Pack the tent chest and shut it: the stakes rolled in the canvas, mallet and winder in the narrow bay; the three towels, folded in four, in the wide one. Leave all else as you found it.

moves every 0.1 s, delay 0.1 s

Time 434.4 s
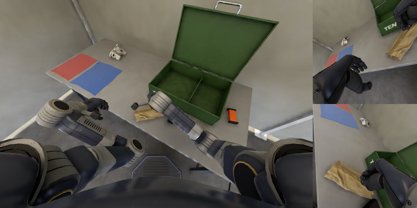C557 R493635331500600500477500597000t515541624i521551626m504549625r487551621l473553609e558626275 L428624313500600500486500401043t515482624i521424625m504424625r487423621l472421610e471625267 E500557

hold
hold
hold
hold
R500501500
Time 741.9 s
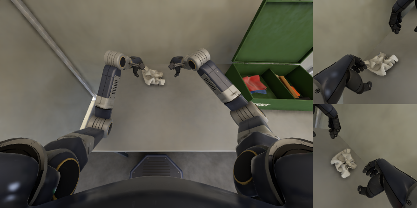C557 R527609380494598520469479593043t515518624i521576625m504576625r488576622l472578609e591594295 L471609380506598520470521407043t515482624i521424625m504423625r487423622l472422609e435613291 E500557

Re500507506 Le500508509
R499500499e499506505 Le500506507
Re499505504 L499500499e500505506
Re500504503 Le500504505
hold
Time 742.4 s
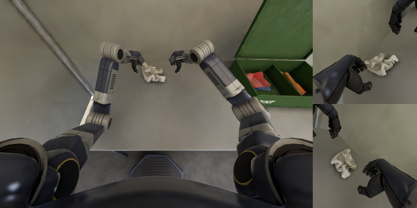C557 R526602380494598520469479593043t515518624i521576625m504576625r488576622l472578609e591590297 L471602380506598520470521407043t515482624i521424625m504423625r487423622l472422609e435610294 E500557

L500500499
hold
hold
hold
R504503499502499500500 L505505498502501499500t500502500i500498500m500499500r500499500l500498500
R508505498503498501500 L510510497505503498500t500503500i500497500m500498500r500497500l500497500
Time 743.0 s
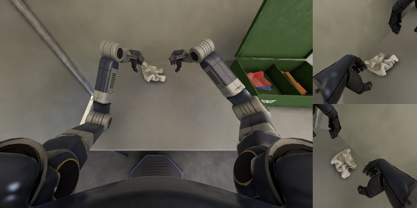C557 R527603380494598521468478592043t515518624i521576625m504576625r488576622l472578609e591591296 L472603380507598521470522407044t515482624i521424625m504423625r487423622l472421609e435611293 E500557

R511507498504498502500 L515513496507504498500
R513508498505497502500 L517515496508505497500t500503500i500497500m500497500r500497500l500497500
R513510498506496502500 L519518497508506497500
R513510498506496502500 L520519497508506496500t500503500i500497500m500497500r500497500l500497500
R513511498506497503500 L521519497508506496500
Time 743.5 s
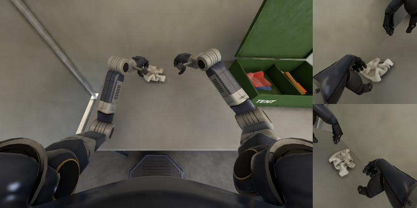C557 R533607380489595529464469588043t515518624i521576625m504576625r488576622l472578609e595599287 L482612379514593533463536415051t515486624i521420625m504420625r487419622l472417609e437619284 E500557

R512511498506497503500 L520518497508505496500t500503500i500498500m500498500l501498500
R510510498506496503500 L519516497507505496500
R509509499506496502500 L518514498506505497500i500498500m500499500r500499500
R507509499506496503500 L517512501505504497500i500499500
R506509498506496503500 L517510504504504497500t500501500i500499500m500499500r500499500l500499500
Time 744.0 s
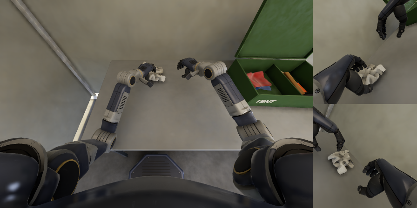C557 R538612380482591538460458582043t515518624i521576625m504576625r488576622l472578609e597605279 L492620379523588542458548423056t515489624i521417625m504418625r487417622l473415609e439624277 E500557

R506509498507496503500 L517509506504505498500
R506509498507496504500 L517508507504505498500i500499500m500499500r501499500
R505508499506496504500 L516508508504504498500
R504508499506496503500 L515508509503503498500t500501500m500499500r500499500l500499500
R503507498505497503500e503503492 L513508509503503498500
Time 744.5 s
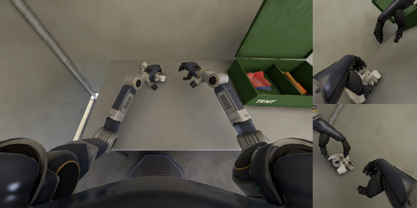C557 R541618380472583548457445572043t515518624i521576625m504576625r488576622l472578609e597611269 L502625384530584546454555430058t515490624i521416625m504417625r488416622l473414609e440623278 E500557

R503506499504498502500e502502495 L511507508503503497500i500499500m500499500r500499500
R502504499 L507507506503501497500
R500503499501499501500 L505508504503500498500t500501500i500499500m500499500r500499500l500499500
R499502499 L504510503503500498500r500499500
R499502499 L503510503503500498500t500502500i500499500m500499500r500499500
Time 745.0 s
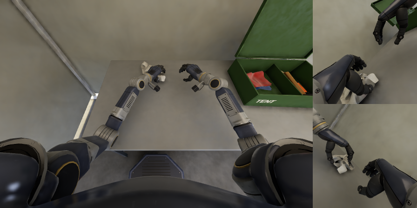C557 R542620380469581550457441568043t515518624i521576625m504576625r488576622l472578609e597612267 L507629388535580550454561435060t515491624i521416625m504415625r488415622l472412609e441622280 E500557

R499502499 L502510503503500498500r500499500
R499502499 L501509503503500497500i500499500m500499500r500499500
R499501499 L501509502503500498500
L501508502503500498500
R499500499 L501506501
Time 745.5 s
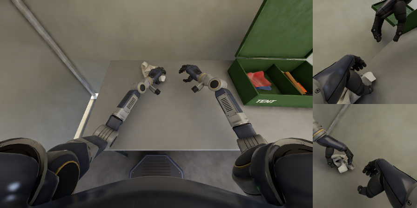C557 R542621380469581550457441568043t515518624i521576625m504576625r488576622l472578609e597612267 L508634390537576553456565438062t515492624i521415625m504415625r488414622l472412609e440622280 E500557

L500504500501500499500
L499502499
L499500499
hold
hold
hold
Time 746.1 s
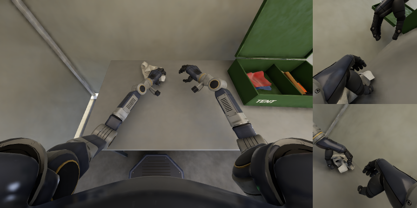C557 R542621380469581550457441568043t515518624i521576625m504576625r488576622l472578609e597612267 L508636391538575554457567439062t515492624i521415625m503415625r488414622l472412609e438622280 E500557

L500499499501500500500
hold
L500500500500500500500
L502500501499500500500
L503500502499500501500
L503500503
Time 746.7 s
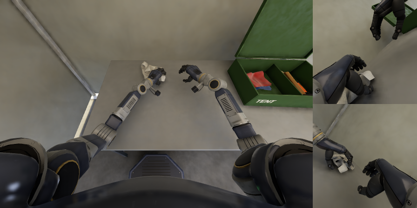C557 R542621380469581550457441568043t515518624i521576625m504576625r488576622l472578609e597612267 L509637391538575554457566439062t515492624i521415625m503415625r488414622l472412609e439621282 E500557

L503500503
L503500503
L503500504
L504499506t501501501
L506499506
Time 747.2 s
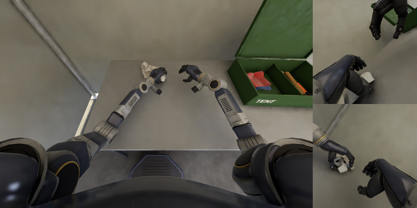C557 R542621381469581550457441568043t515518624i521576625m504576625r488576622l472578609e597612267 L511637394538575554457566438062t515492624i521415625m503415625r488414622l472412609e440619285 E500557

L506499506501500499500
L505500506t500502500
L503500505
L503499503
L502498501t500503500
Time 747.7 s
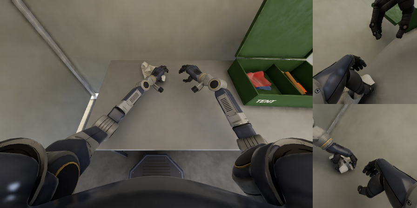C557 R542621381469581550457441568043t515518624i521576625m504576625r488576622l472578609e597612267 L514637398538575554457566439061t515491625i521415625m503415625r488414622l472412609e440615290 E500557

L501496499
L500494498t500501500
L499492497
L499491497i500501500m501500500r500505500l500505500
L499492497t500494500i500505500m501502500r500506500l500506500
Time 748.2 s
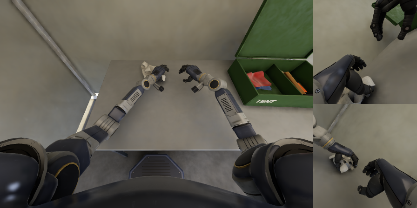C557 R542621380469581550457441568043t515518624i521576625m504576625r488576622l472578609e597612267 L514635398538575554457566439063t515493625i521415625m504415625r488414622l472412609e441616289 E500557

L499493497t500501500i500501500m501500500r500503500l500503500
L498495497t500494500i500503500m500502500r500503500l500502500
L498496498t500500499i500499500r500497500l500497500
Lt500494500i500504500r500503500l500503500
Lt500501500i500499500r500497500l500497500
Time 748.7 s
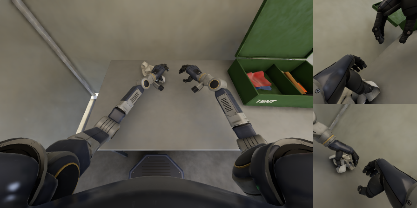C557 R542621380469581550457441568043t515518624i521576625m504576625r488576622l472578609e596612267 L513632398538575555457567439057t516489624i521418625m504416625r488418622l472416610e442617288 E500557

hold
hold
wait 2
L500498498
hold
hold
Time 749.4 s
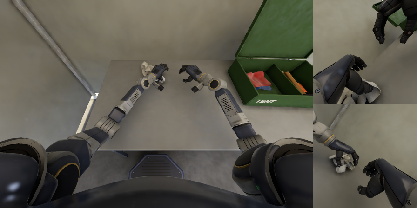C557 R542621380469581550457441568043t515518624i521576625m504576625r488576622l472578609e597612267 L513632397538575555457567439058t515489625i521417625m504417625r488416622l472414610e442617288 E500557

hold
hold
hold
L501500499499503501500l500501500
L502500498497506502500t500499500i500501500r500503500l500503500
L502501498495508504500t500495500i500503500m500501500r500506500l500506500
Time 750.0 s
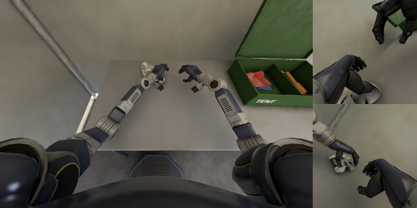C557 R542621380469581550457441568043t515518624i521576625m504576625r488576622l472578609e596612267 L514632397539576552455565439058t515489625i521417625m504417625r488416622l472415610e440615290 E500557

L502502498494509505500t500498500m500503500r500502500l500501500e493485516
L503501497494510505500t500495500i500503500m500502500r500504500l500503499
L502501497494510505500t500499500m500503500r500500499l500499499
L503501497495510506500t500497500i500502500m500501500r500504500l500504500
L502502497495510506500t500491499i500505500m500503500r500504500l500504500
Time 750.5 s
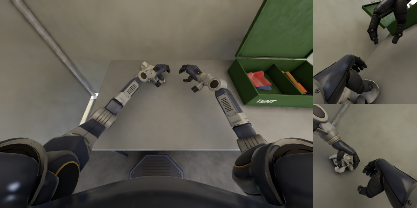C557 R542621380469581550457441568043t515518624i521576625m504576625r488576622l472578609e597612267 L515634396539584537438554442050t516485625i521421625m504419625r488421621l472419609e439607298 E500557

L502502497495511506500t500498500i500501500m500501500
L502502497495510507500t500493499i500504500m500503500r500504500l500504500
L502502497495510507500t499500500i500501500m500501500r500502500l500501500
L502503496495509507500t500494499i500504500m500502500r500502500l500502500
L502502497497507506500t500502500i500501500m500503500r500499500l500499500
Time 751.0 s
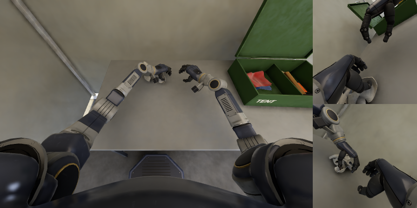C557 R542621380469581550457441568043t515518624i521576625m504576625r488576622l472578609e597612267 L517636394534592521422540452040t515479624i521425625m504422625r488427622l472425609e443598305 E500557

L501501497498506504500r500498500
Ll500498500
hold
hold
hold
hold
